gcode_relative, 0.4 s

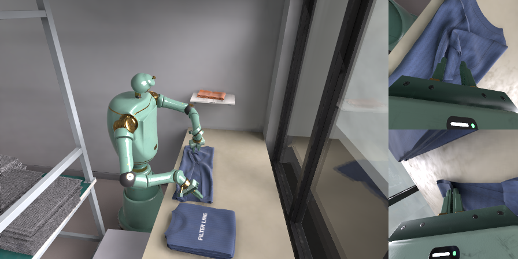R 534 -306 827, 71 2 -70, -70 5 -71, 3. L 432 128 887, -10 34 -94, 86 51 9, 33. Base. Camera 676 -1376 1877, -15 87 -47, 98 17 1

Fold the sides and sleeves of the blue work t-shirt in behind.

T1 G91 G1 X0.0 Y0.0 Z0.0 A0.0 B0.0 C0.0 S5.6
T2 G91 G1 X5.6 Y-0.3 Z-5.1 A-1.9 B0.0 C1.0 S33.0
